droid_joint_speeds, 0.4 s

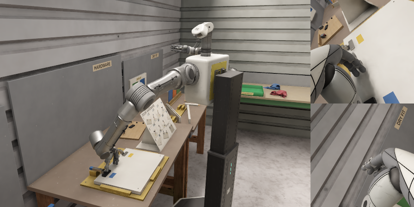R joints -2 66 35 122 -108 36 -75, 534 -386 620, 62 77 11, 78 -62 -4, 104, tips 9 -10 133, 25 112 135, 7 113 135, -11 113 131. L joints -19 89 -39 80 -24 48 45, 284 600 53, 2 4 -100, -33 94 3, 71, tips 11 -6 133, 26 -93 136, 7 -94 135, -11 -43 71. Torso joints 901. Base. Camera -648 1398 809, 59 -75 -31, -79 -61 0

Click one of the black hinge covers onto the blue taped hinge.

[-0.01, 0.00, 0.01, 0.00, 0.01, 0.00, -0.01, 0.00, 0.000, 0.000, 0.000, 0.000, 0.000, 0.000, 0.000, 0.000, 0.000, 0.000, 0.000, 0.000, -0.04, 0.04, 0.03, 0.05, 0.02, -0.02, 0.00, 0.35, 0.002, -0.005, 0.003, 0.000, 0.000, 0.000, 0.000, 0.000, 0.000, 0.000, 0.000, 0.000, 0.000, 0.000, 0.000, 0.000]
